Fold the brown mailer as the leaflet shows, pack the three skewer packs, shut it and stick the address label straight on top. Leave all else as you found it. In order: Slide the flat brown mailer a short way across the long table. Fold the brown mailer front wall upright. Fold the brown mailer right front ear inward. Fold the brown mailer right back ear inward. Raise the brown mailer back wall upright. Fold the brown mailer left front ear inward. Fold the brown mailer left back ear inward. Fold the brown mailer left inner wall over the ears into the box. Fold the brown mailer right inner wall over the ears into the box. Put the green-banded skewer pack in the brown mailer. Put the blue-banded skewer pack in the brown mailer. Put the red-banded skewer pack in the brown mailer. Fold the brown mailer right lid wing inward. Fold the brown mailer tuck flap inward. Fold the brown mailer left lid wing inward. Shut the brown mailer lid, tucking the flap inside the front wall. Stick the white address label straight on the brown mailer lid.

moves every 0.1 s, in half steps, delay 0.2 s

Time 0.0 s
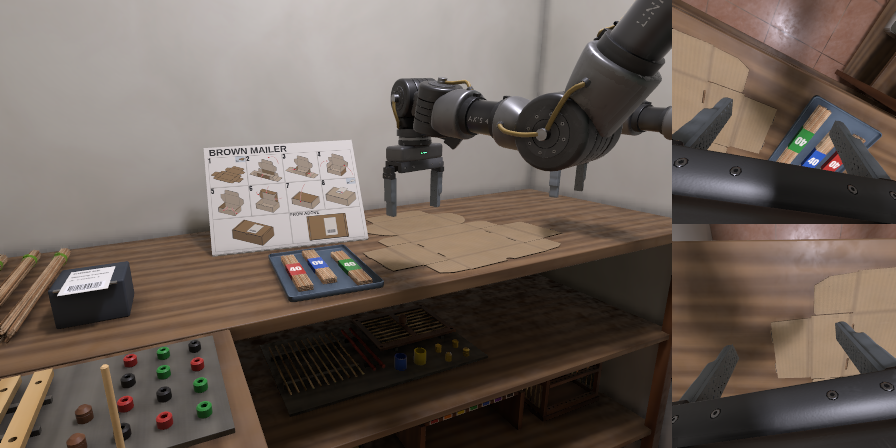C516 R647564527500600500417500444110e683518460 L536555462500600500417500444110e575513396

hold
B496500504
B487500515
B474499531
R500494493 L501496490 B462498545
R500492488 L501494486 B452498556
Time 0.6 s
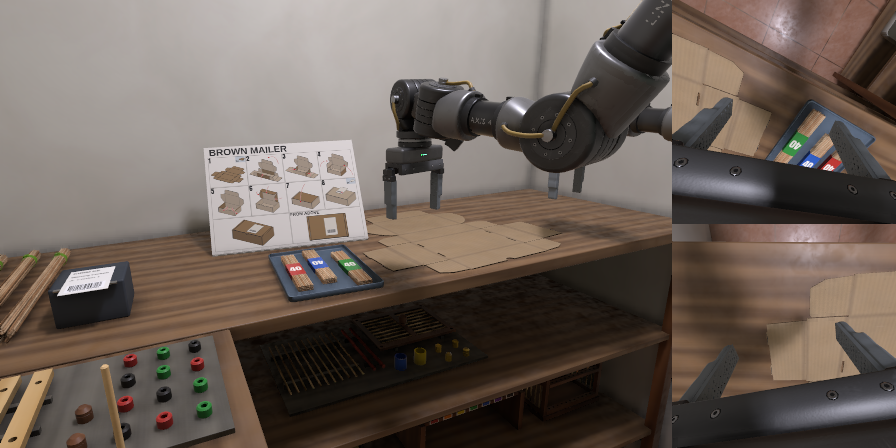C516 R643565522500600499420500440110e682518456 L535556453500600499420500440110e577513387

R501492490 B446497562
R501498497 B440496570
L503498501 B439496571
B440496569
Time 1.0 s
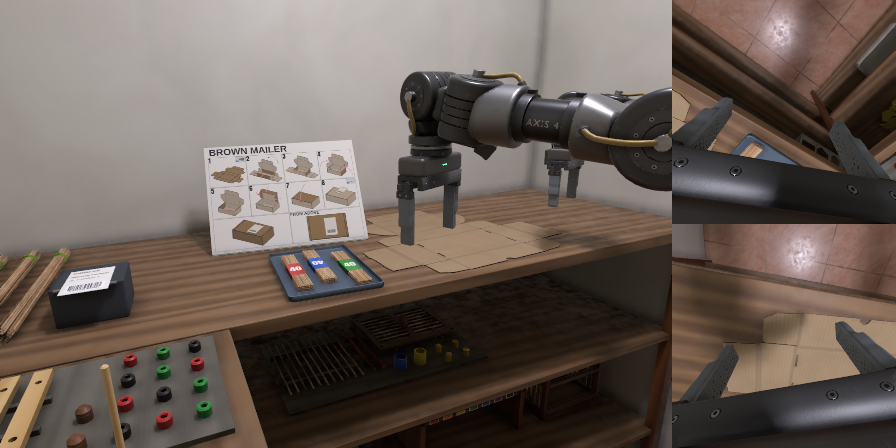C516 R631563500500600500431500428110e680518444 L535555413500600500431500428110e585513362

B445497563
B451497555
B461498545
L499502505 B473499531
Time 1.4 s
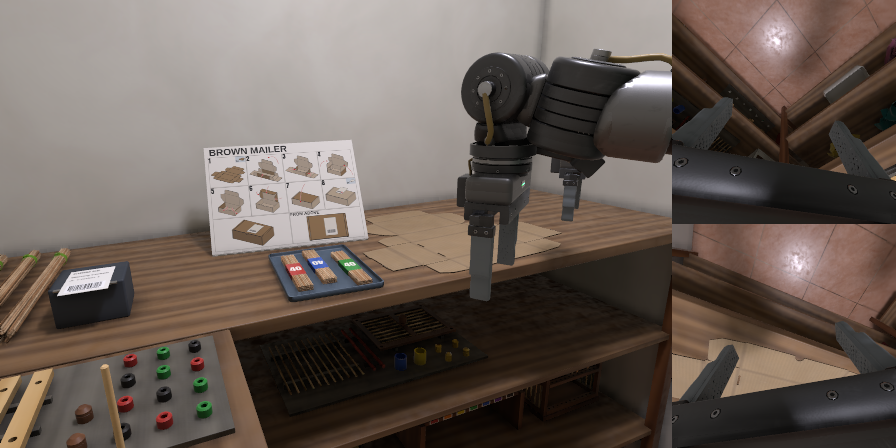C516 R621563468500600500448500414110e681518423 L547555362500600500448500414110e610513319

R498506508 B485499515
R501506509 L496504509 B498499505
B509499502
B518500506
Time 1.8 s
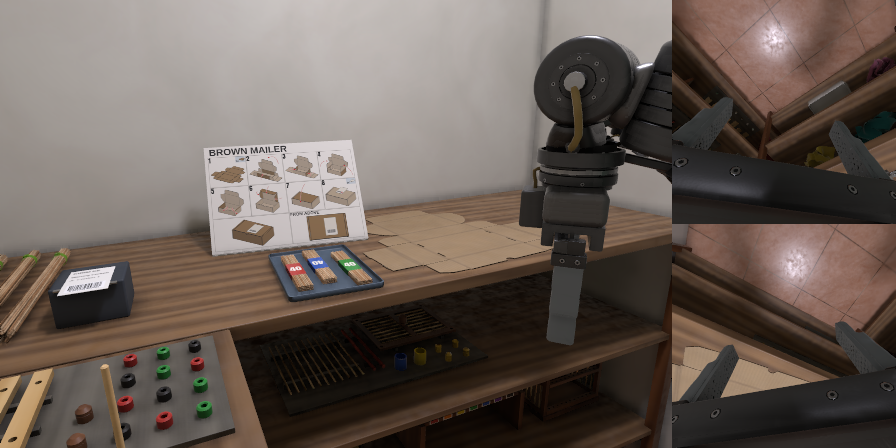C516 R620563459500600500453500411110e683518418 L553555350500600500453500412110e617513310

B527500510
R495500499 B535500512
B542500513
B549500516
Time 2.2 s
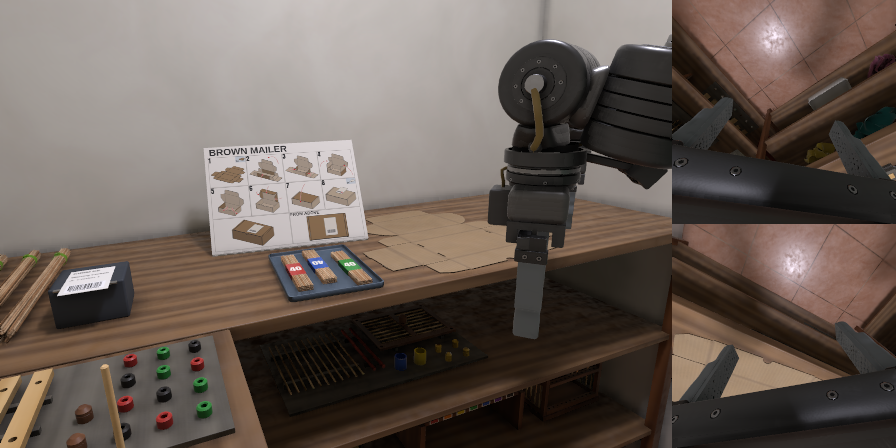C516 R609563463500600500455500411110e672518422 L543555353500600500455500411110e608513314

L498502504 B555501517
B561501518
B564501518
B567501518
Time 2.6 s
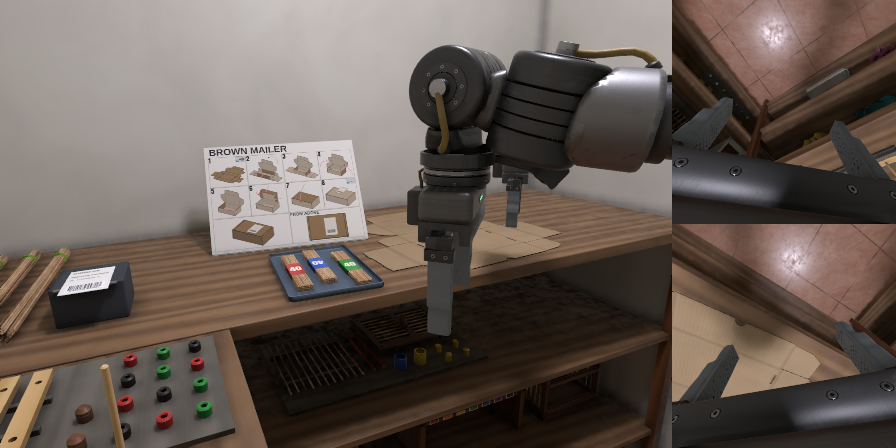C516 R581563469500600500459500409110e646518431 L520555356500600500459500409110e588513320

B569501519
B569501518
B570501519
B566501518
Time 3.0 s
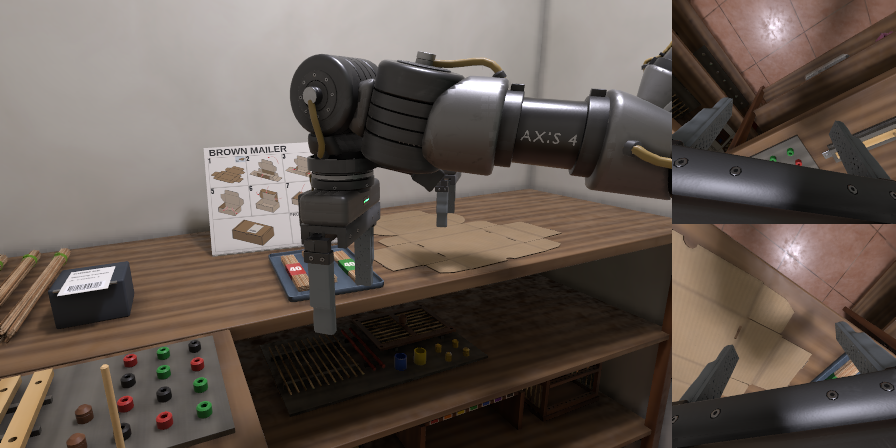C516 R551564475500600500463500407110e622518438 L496555358500600500463500407110e568513325

B563501517
B558501516
B553501515
B547501512
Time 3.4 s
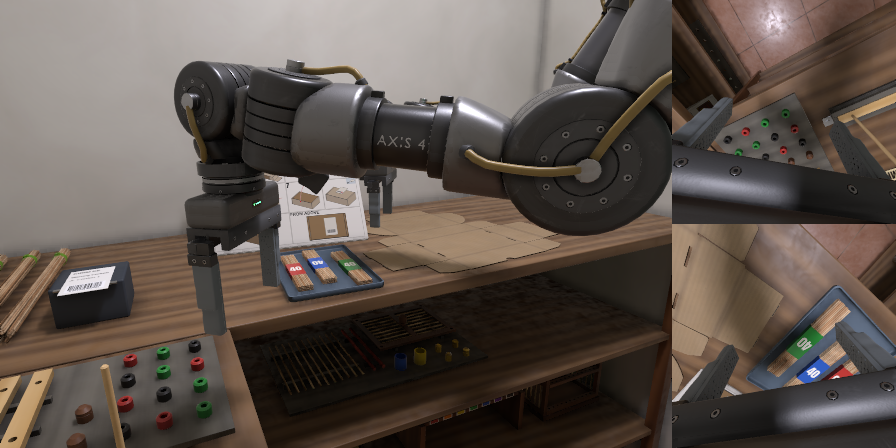C516 R514564480500600500469500405110e583518448 L466556360500600500469500405110e537513331

B539501509
B532501507
B522501505
B514501502
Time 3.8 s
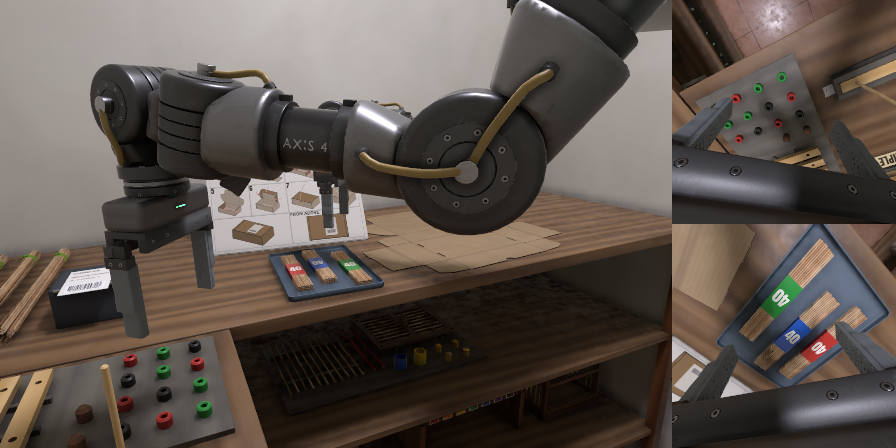C516 R495564481500600500472500404110e567518451 L450556360501600500472500404110e524513333

hold
B499501493
B494501483
B491501472
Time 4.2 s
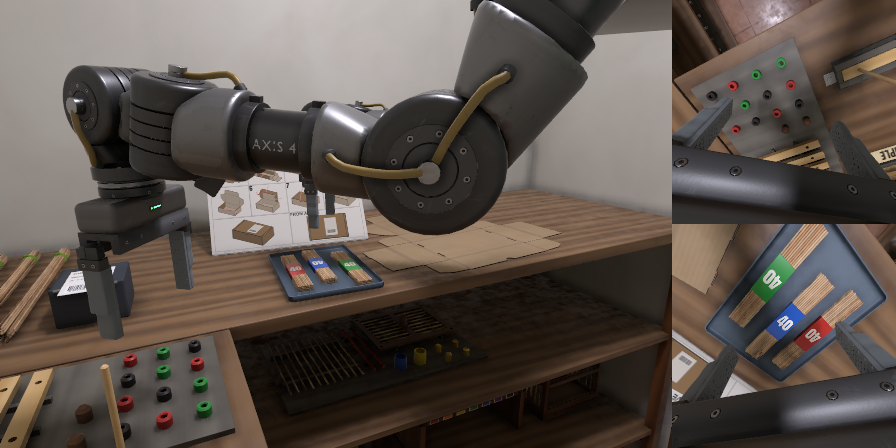C516 R489564481500600500473500404110e560518453 L446556360500600500473500404110e518513334

R504500502 L502498503 B488501462
B485501453
B482501445
L503498501 B480502438
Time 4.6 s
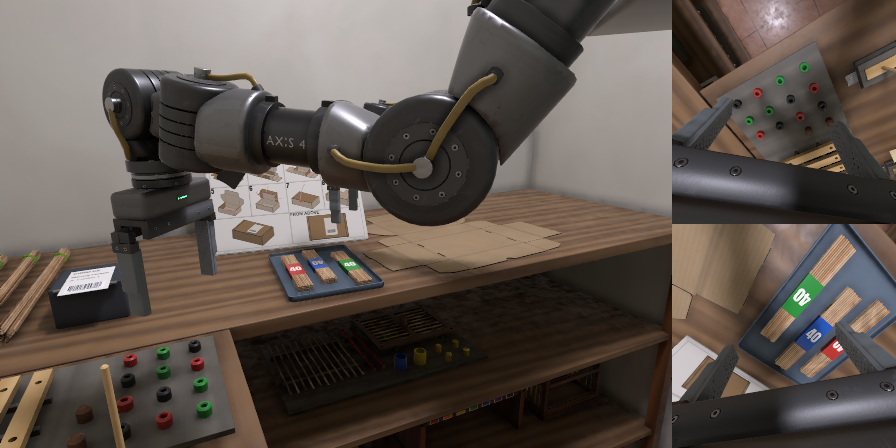C516 R508564492500600500462500408110e575518455 L450556377500600500462500408110e519513343

R503498501 B479502432
B477502429
L500500500 B476502426
B476502424
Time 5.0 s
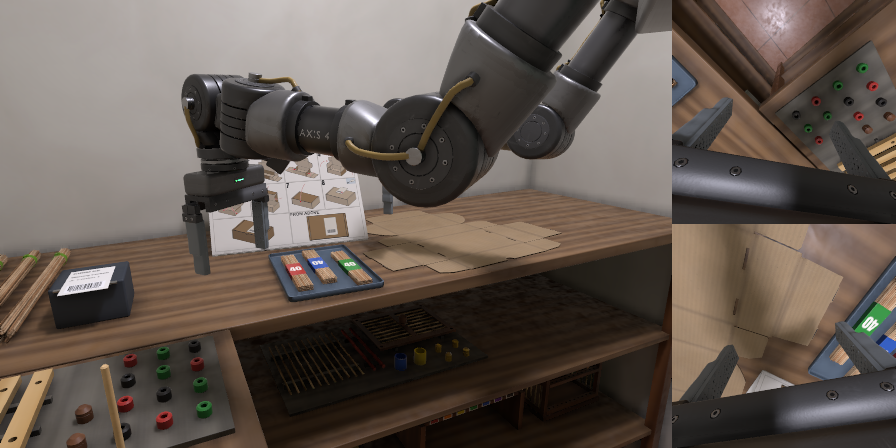C516 R544564506500600500443500418110e602518456 L464555405500600500443500418110e524513358

B476502424
R501500497 L500500500 B475502423
B477502428
B479502432
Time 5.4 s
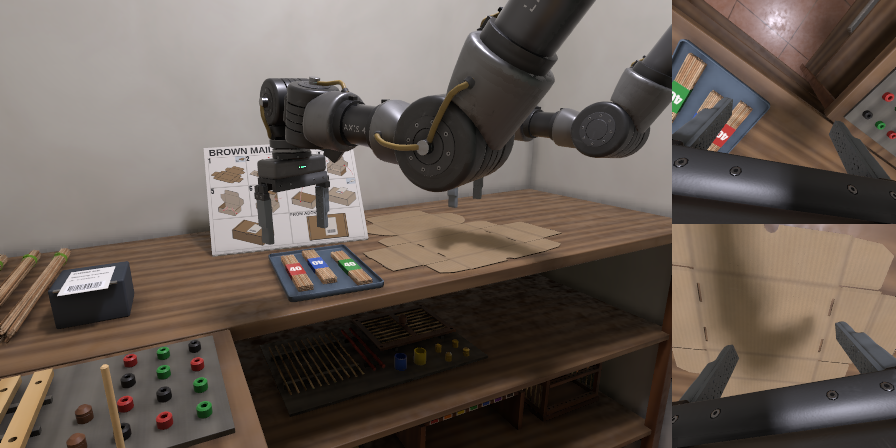C516 R588564512500600500425500433110e632518450 L486555433500600500425500433110e533513373

R497498499 B480502437
L496502498 B482502443
B485502453
R497500499 B488501462
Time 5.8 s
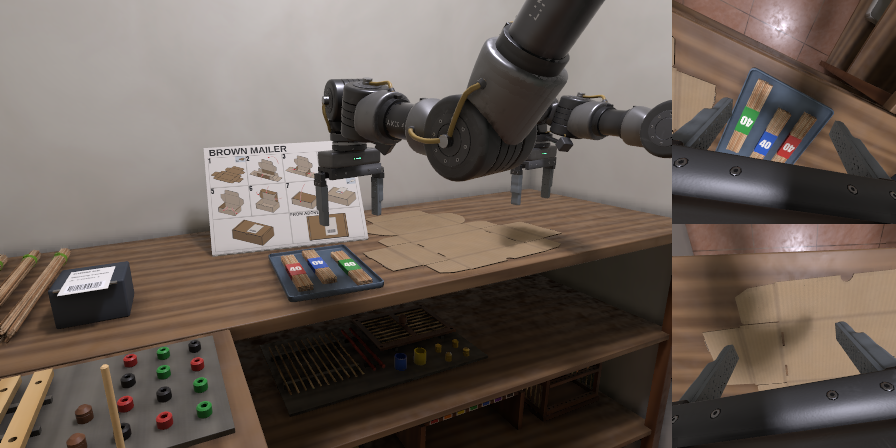C516 R624564509500600500414500449110e655518440 L509555452500600500414500449110e543513383

B492501471
R496500500 L496502500 B495501481
L496502500 B498501490
R497500502
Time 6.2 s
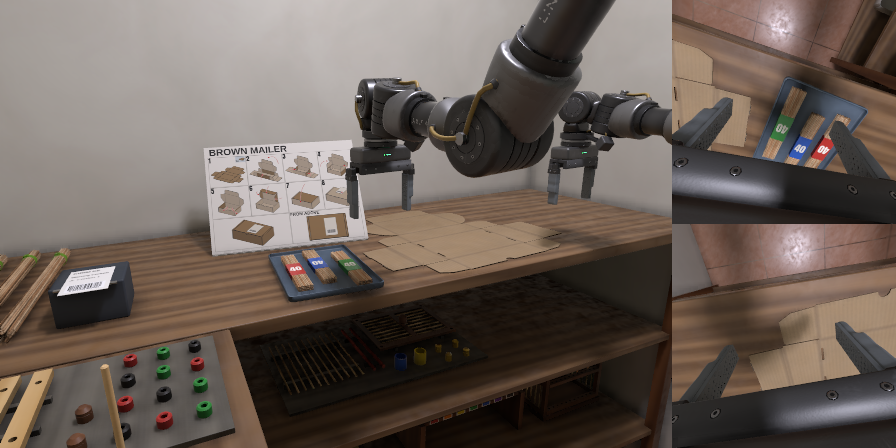C516 R639563505500600500410500457110e663518434 L520555458500600500410500457110e547513387

L497500499
hold
hold
hold
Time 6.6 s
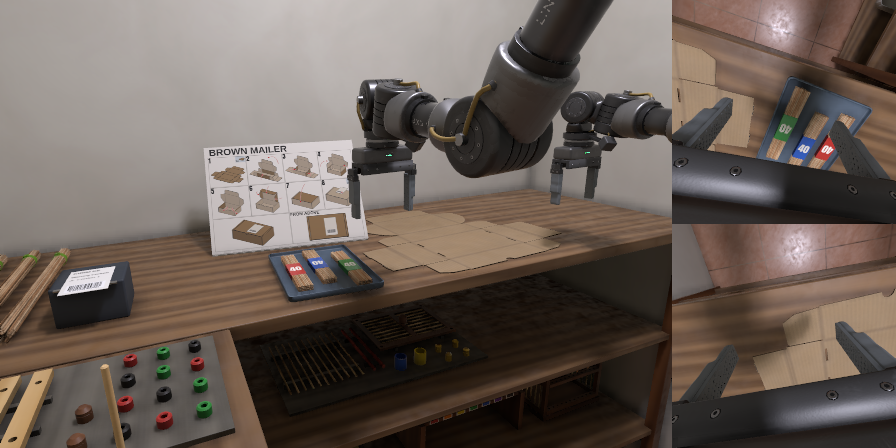C516 R640563505500600500410500457110e665518434 L520555459500600500410500457110e548513387

R500500500
hold
hold
hold
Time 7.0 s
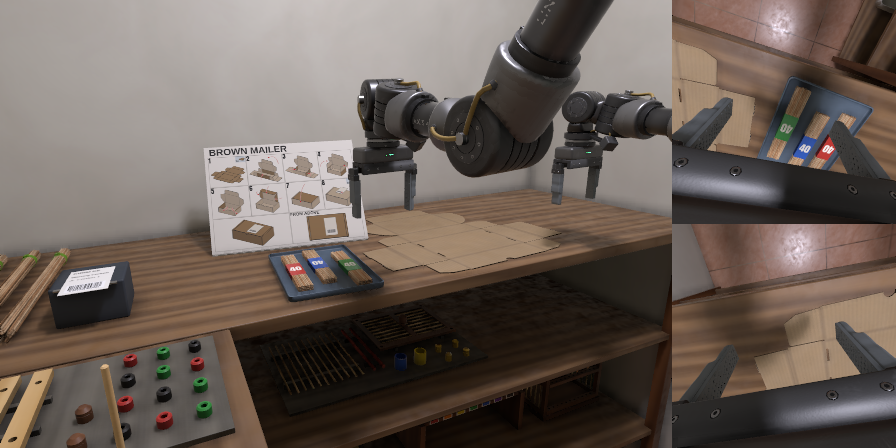C516 R641564505500600500409500458110e665518434 L520555459500600500409500458110e548513388

L500498500 B500500500
L499492505502500503500
L497482518507502508500
L493468532511504515500
L494454545516506521500
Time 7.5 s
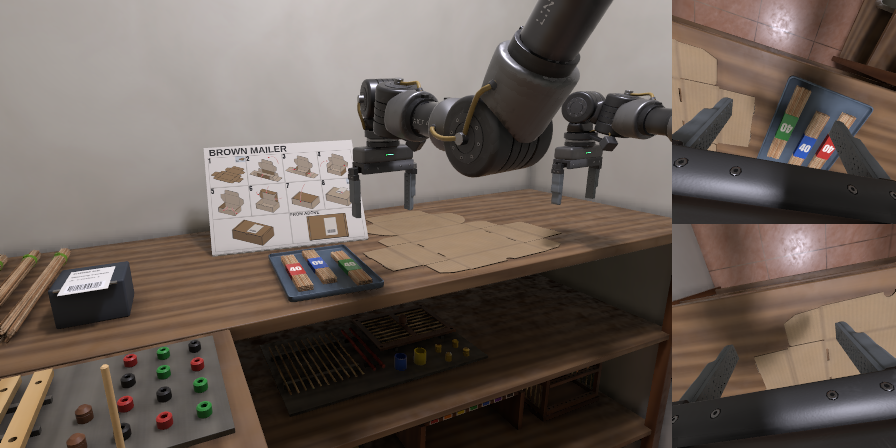C516 R641564505500600500409500458110e665518434 L520555459499600500409500458110e548513388

L496440558522508526500
L505426569527510531500
L516414576531514533500
L532408579535518533500
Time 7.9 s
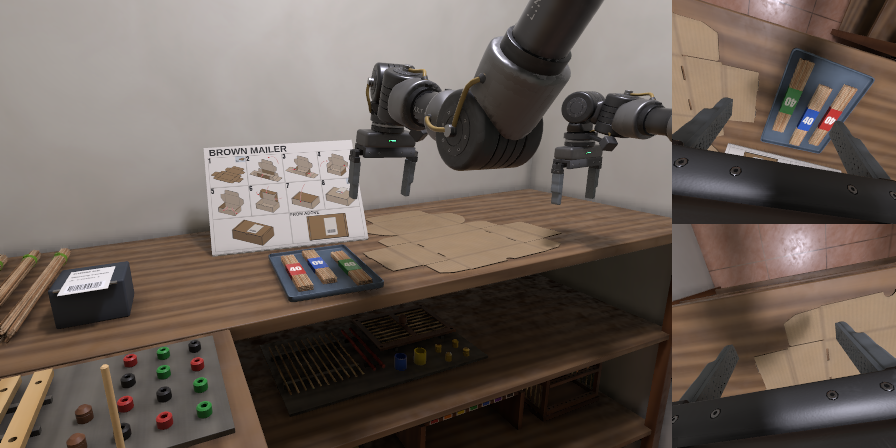C516 R641564505500600500409500458110e665518434 L519544469484598513408490461110e543510389

L552402578540524533500
L575400574541530532500e467472519
L599402568542536529500e465466523
L623408556542544524500e465460523
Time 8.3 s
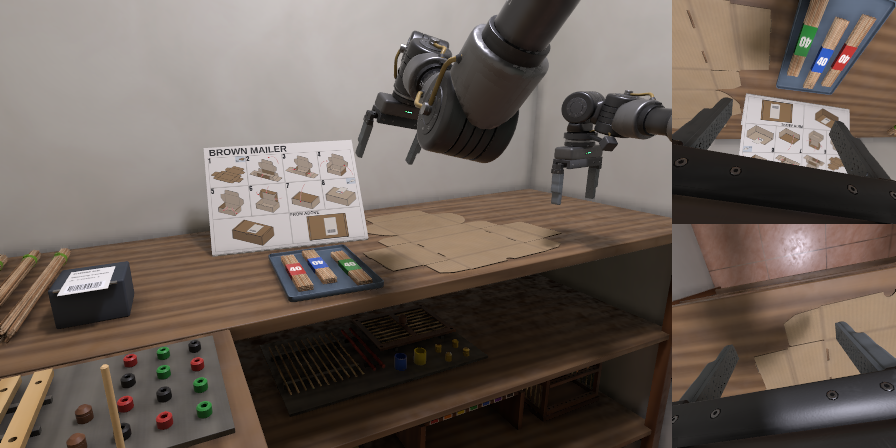C516 R641564505500600500409500458110e665518434 L525528483467588536408478468110e538507391

L649416541538554522500e464458525
L663428519531562521500e465452532
L671444496526568522500e465444532
L668468470517570522500e466440533
